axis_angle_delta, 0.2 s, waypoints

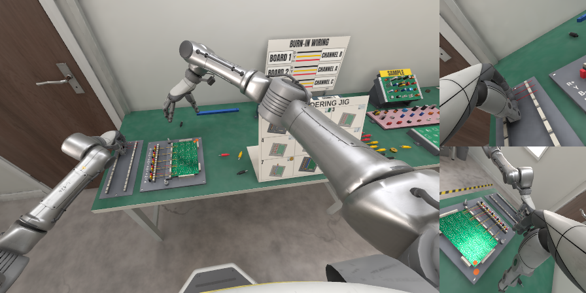R 724 56 149, -1 0 -100, -26 97 0, 104, tips 9 -10 133, 25 112 135, 7 113 135, -11 113 131. L 702 344 3, 18 -13 -98, -98 -4 -17, 0, tips 18 -43 122, 19 -59 124, 7 -47 80, -10 -44 71. Base. Camera 133 -10 598, 65 -10 -75, -15 -99 0

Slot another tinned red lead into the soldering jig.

right position: 0.0 0.0 0.0; rotation: -0.85 -0.53 -0.04 0.3; thumb: 0.0 0.0 0.0; index: 0.0 0.0 0.0; middle: 0.0 0.0 0.0; ring: 0.0 0.0 0.0
left position: 0.0 -0.1 -0.1; rotation: -0.02 1.00 -0.04 0.2; gripper: 0.1; thumb: -0.1 -0.1 0.0; index: 0.0 0.2 0.0; middle: 0.0 0.0 0.0; ring: 0.0 0.0 0.0
base: 0.0 0.0 0.0
